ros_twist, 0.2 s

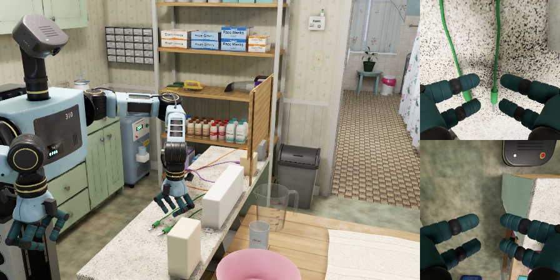R 328 -342 1051, 0 0 -100, -1 100 0, 22, tips 19 -20 109, 19 19 109, -19 19 109, -19 -19 109. L 430 127 897, -3 -5 -100, 96 -28 -1, 22, tips 19 19 109, 19 -19 109, -19 -19 109, -19 19 109. Base. Camera 925 -919 1563, -32 89 -33, 94 34 1

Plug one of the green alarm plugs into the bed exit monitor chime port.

right_twist: {linear: {x: 0.000, y: -0.002, z: -0.001}, angular: {x: 0.00, y: 0.00, z: 0.00}}
right_gripper: {position: 0.023}
right_thumb: {thumb_x: 0.000, thumb_y: 0.000, thumb_z: 0.000}
right_index: {index_x: 0.000, index_y: 0.000, index_z: 0.000}
right_middle: {middle_x: 0.000, middle_y: 0.000, middle_z: 0.000}
right_ring: {ring_x: 0.000, ring_y: 0.000, ring_z: 0.000}
left_twist: {linear: {x: 0.024, y: -0.023, z: -0.052}, angular: {x: 0.00, y: 0.00, z: 0.00}}
left_gripper: {position: 0.022}
left_thumb: {thumb_x: 0.000, thumb_y: 0.000, thumb_z: 0.000}
left_index: {index_x: 0.000, index_y: 0.000, index_z: 0.000}
left_middle: {middle_x: 0.000, middle_y: 0.000, middle_z: 0.000}
left_ring: {ring_x: 0.000, ring_y: 0.000, ring_z: 0.000}
cmd_vel: {linear: {x: 0.000, y: 0.000}, angular: {z: 0.00}}
